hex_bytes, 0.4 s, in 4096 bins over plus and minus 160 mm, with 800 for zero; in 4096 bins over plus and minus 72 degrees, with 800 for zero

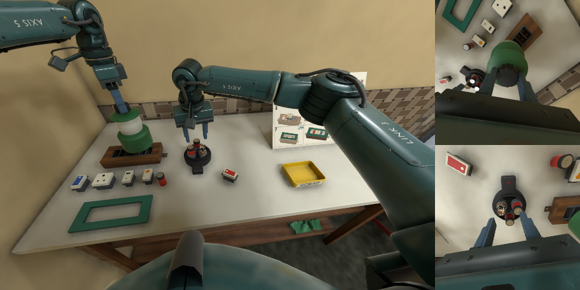R -73 317 405, -2 99 14, -96 2 -28, 49. L -300 216 431, 0 100 0, -58 0 81, 41. Base. Head -9 41. Camera 1251, 0 66 75, 100 0 0

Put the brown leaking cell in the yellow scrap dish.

7B87389987BA8B652D9C2800800800800800800B46800800800800800
